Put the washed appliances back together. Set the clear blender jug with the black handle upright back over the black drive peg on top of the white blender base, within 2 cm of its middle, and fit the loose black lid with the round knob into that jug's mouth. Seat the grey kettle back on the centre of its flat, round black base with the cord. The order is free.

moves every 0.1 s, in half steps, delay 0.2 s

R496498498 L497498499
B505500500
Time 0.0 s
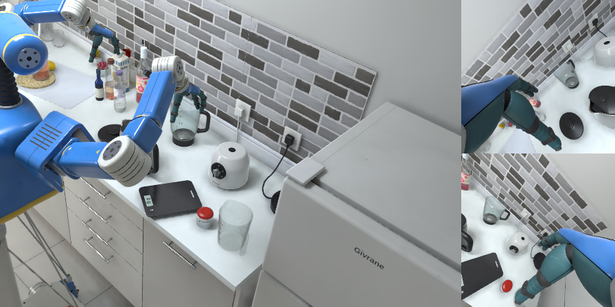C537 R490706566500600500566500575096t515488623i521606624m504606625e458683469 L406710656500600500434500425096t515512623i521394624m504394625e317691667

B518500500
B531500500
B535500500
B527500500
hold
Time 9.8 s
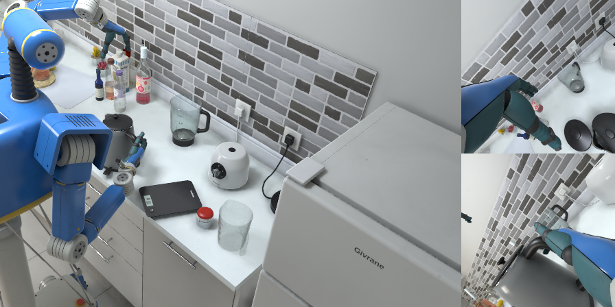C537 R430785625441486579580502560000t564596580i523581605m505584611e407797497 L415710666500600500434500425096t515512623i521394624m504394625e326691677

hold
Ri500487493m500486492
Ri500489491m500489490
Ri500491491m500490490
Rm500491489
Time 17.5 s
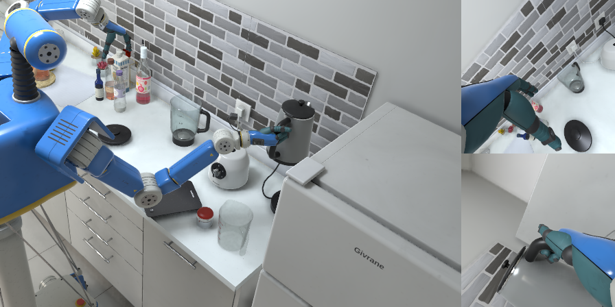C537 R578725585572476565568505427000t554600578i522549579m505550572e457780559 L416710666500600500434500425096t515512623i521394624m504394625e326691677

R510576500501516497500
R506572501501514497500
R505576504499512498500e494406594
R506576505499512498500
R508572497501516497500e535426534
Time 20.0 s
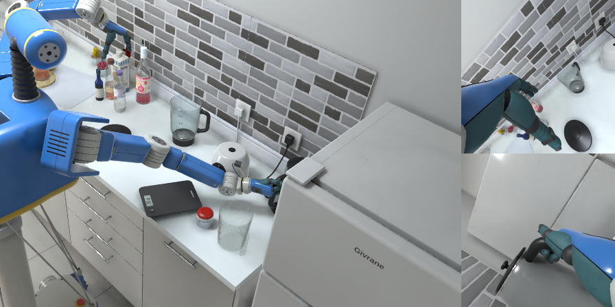C537 R587779583586474543545500411000t554600578i522549579m505550572e462759579 L416710666500600500434500425096t515512623i521394624m504394625e325691677

R494498499500500500500t501500500i500501500m500500501
Rt503499501i500504509m500502513
R494496499t507497501i500517520m500520533
Rt509496502i501528523m500533536
Ri502526517
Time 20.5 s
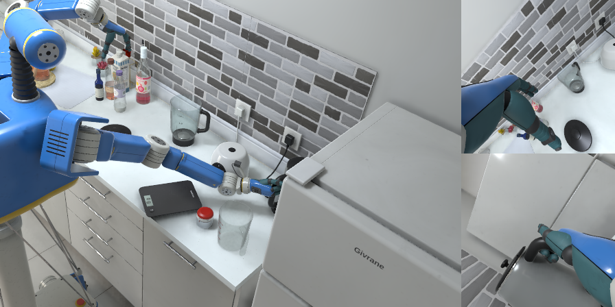C537 R587780583586474544545501411000t557599579i522553587m505552585e462759579 L415710666500600500434500425096t515512623i521394624m504394625e325691677

Ri500521509
Ri500515504m500508502
Ri500504501
R494498495i500499499
R484498487i500496499
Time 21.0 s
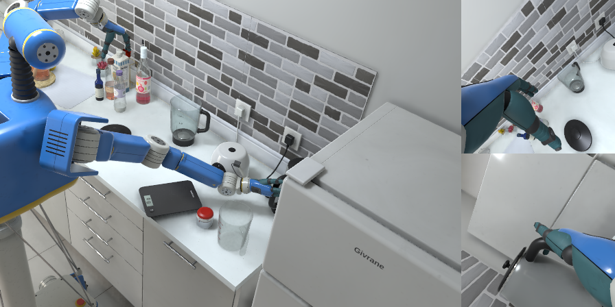C537 R587779583586473544545500411000t564596580i523585606m505584611e462759579 L415710666500600500434500425096t515512623i521394624m504394625e325691677

R469498475
R452494462e450512529
R446492457e451506531
R452492462e462498526
R469494475e480494516
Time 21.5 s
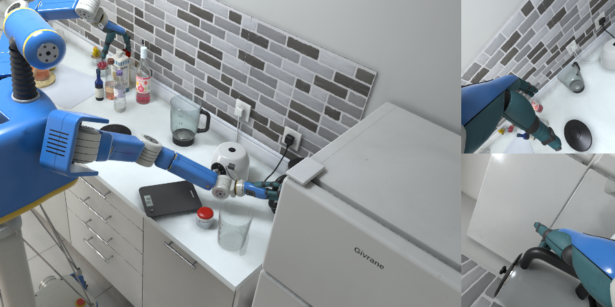C537 R578779576586474544545500411000t564596580i523581605m505584611e452762585 L415710666500600500434500425096t515512623i521394624m504394625e326691677

hold
R497498495
hold
hold
hold
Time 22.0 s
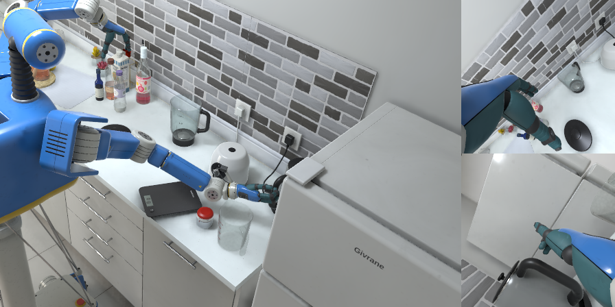C537 R574779574586474544545500411000t564596580i523581605m505584611e449761587 L415710666500600500434500425096t515512623i521394624m504394625e326691677

hold
R497496499
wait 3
L497510499t500491501i500509501m500509500
L497526502500498500500t500489501i500512501m500512500
L495552506500494500500t500488501i500514501m500512500
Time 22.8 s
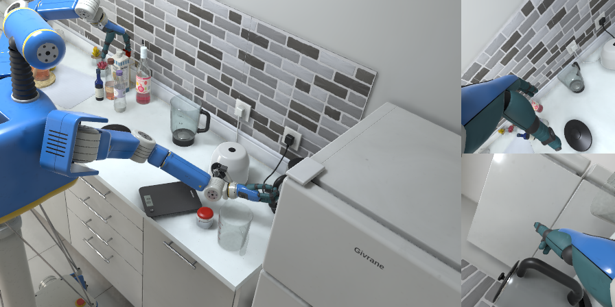C537 R574779574586474544545500411000t564596580i523581605m505584611e449761587 L415710666500600500434500425096t515512623i521394624m504394625e326691677

L492572510500492500500t500489500i500510500m500512500
L490590514500492500500t500489501i500506501m500503500
L489600515500492500500t500496500i500503500m500504500
L490604514500492500500t500490500i500506500m500503500
L490600514500492500500t501478498i500514499m500509499
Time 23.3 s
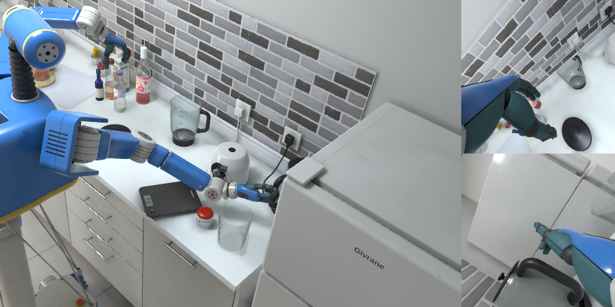C537 R574779574586474544545500411000t564596580i523581605m505584611e449761587 L414728669500600500438500421069t515494625i521412626m504410625e321700678

L490600514500492500500t500497500i500501500m500502500e488538503
L490604514500492500500t500507500i500495500
L490602514502492499500t499514500
L489602512502490499500
L490602514500490500500
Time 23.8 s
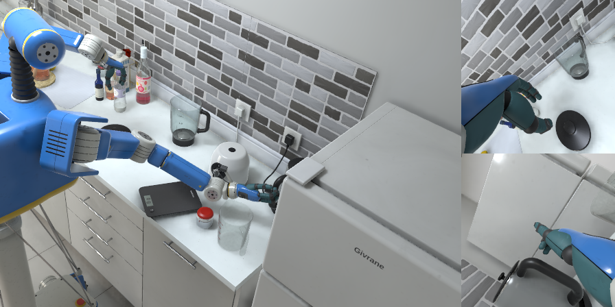C537 R574779574586474544545500411000t564596580i523581605m505584611e449761587 L412753673499600500444499417055t516485625i521417626m504414625e318708679

L490602514500492500500
L492602513500492500500e500550500
L490600514502492499500e503546498
L492592513502492499500
L492582510500492500500
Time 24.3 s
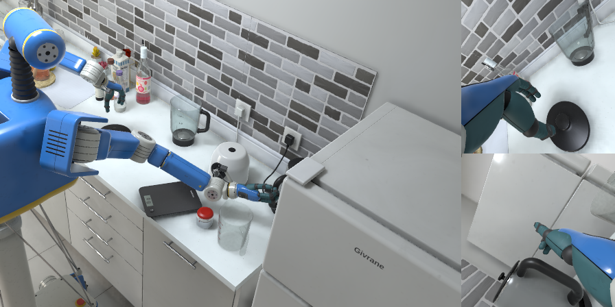C537 R574779574586474544545500411000t564596580i523581605m505584611e449761587 L409784678500600500451499413066t515494624i521412626m504413625e317724680

L495560506
L496536505500496500500
L497516502
hold
hold
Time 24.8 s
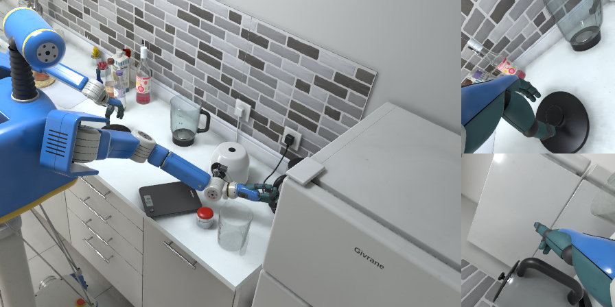C537 R574778574586474544545500411000t564596580i523581605m505584611e449761587 L408801680499600500455499411066t515494624i521412626m504413625e317732679

hold
L501496497
L501498497t500496500i500503500m500504500
L501506497
L499516498502500499500i500503500
L499526498t500497500i500501500m500501500
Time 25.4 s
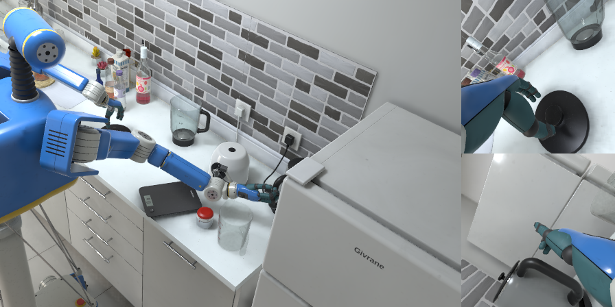C537 R574778574586474544545500411000t564596580i523581605m505584611e449761587 L408802681500600500456500410064t515492624i521414626m504414625e317733679

L499532498t500491500i500504500m500502500
L501532497t500499500i500501500m500501500
L501526497499502498500t500502500m499500500
L499520498m500499500e504506499
L498516497
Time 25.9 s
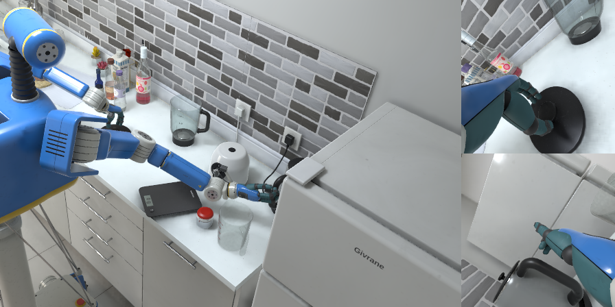C537 R574778574586474544545500411000t564596580i523581605m505584611e449761587 L408809680500600500456500410054t515486624i521417626m504417625e318737678

Lt500501500
L499502498
hold
Lt500495500i500504500m500505500
hold
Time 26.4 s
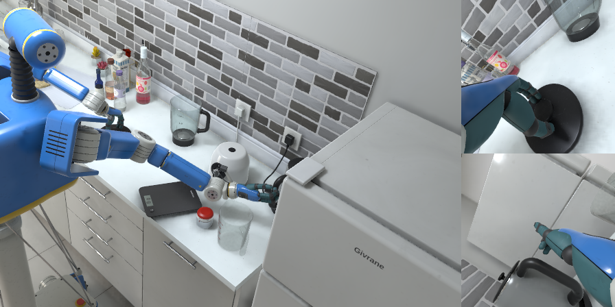C537 R574778574586474544545500411000t564596580i523581605m505584611e449761587 L408813681501600500455500411059t515490624i521417626m504417625e318738678

Lt500495500i500504500m500505500
Lt500496500i500505500m500505500
Lt500496500i500505500m500505500
Lt500501500i500505500m500505500
Lt500492499i500505499m500502499
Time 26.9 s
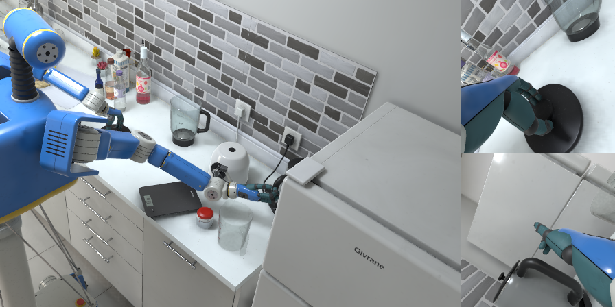C537 R574778574586474544545500411000t564596580i523581605m505584611e449761587 L408813681501600500455500411048t515485624i521422626m504423626e318738678

Lt502476495i500514497m500506498
Lt503460488i499523493m500510496
Lt504458486i499525493m500513496
Lt504458486i499528492m501515496
Lm501515496
hold
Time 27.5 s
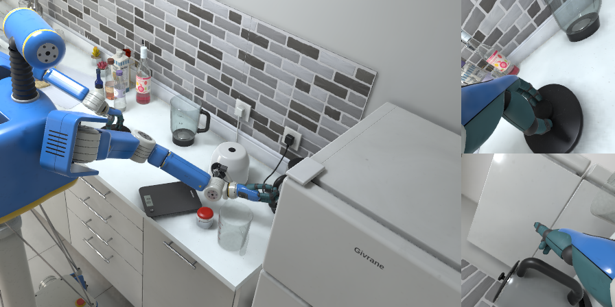C537 R574778574586474544545500411000t564596580i523581605m505584611e449761587 L408813681501600500455500411043t515483624i521424625m503424625e318738678

hold
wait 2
L499494496
hold
L498494497
hold
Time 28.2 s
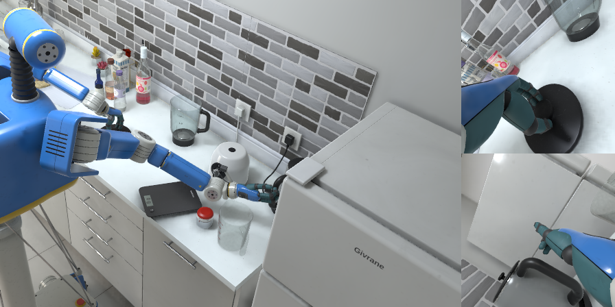C537 R574778574586474544545500411000t564596580i523581605m505584611e449761587 L408812680501600500455500411043t515483624i522425625m504425625e318738678

hold
hold
L499486498
L499474498
L499460498t506458485
L499452498
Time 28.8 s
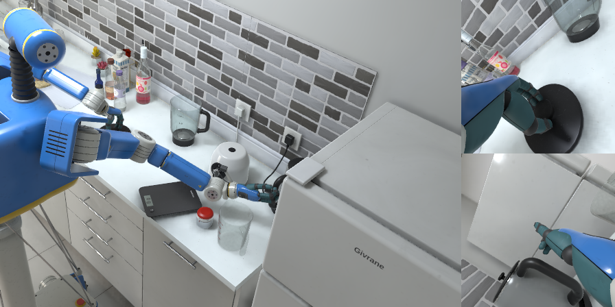C537 R574779574586474544545500411000t564596580i523581605m505584611e449761587 L408811680501600500455500411043t515483624i522425625m504425625e318738678

L501454497
L499466498
L499480498
hold
hold
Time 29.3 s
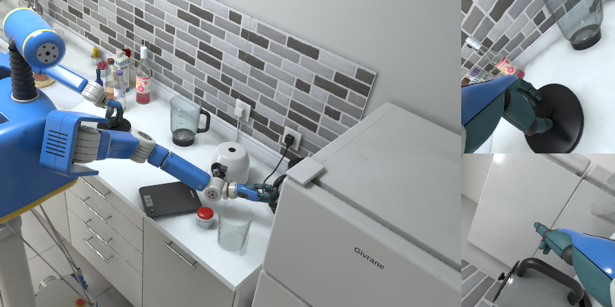C537 R574778574586474544545500411000t564596580i523581605m505584611e449761587 L408802680501600500455500411043t516483624i522425625m504425625e317733679

hold
L507486503
L516474509
L529454514
L541438521e537472508
L552420527
